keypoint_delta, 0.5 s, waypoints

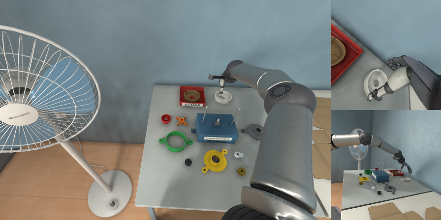R 281 515 617, -1 100 0, 25 0 97, 81, tips 13 -12 102, 18 92 103, 3 92 104, -11 92 101. Base. Head -22 48. Camera 581, 0 74 67, 100 0 0

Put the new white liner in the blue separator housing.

R519523500500500501503500500t500500500i500500500m500500500r500500500 B500500500 E501500
